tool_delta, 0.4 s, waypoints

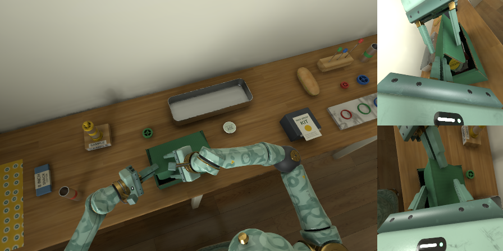R -62 820 230, -61 78 14, -33 -41 85, 65. L -119 817 220, 76 25 60, 11 86 -50, 4. Base. Camera 962, 0 90 43, 100 0 0

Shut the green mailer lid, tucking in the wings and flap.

R491487511497501497499 L499522502507499518499 B500500500
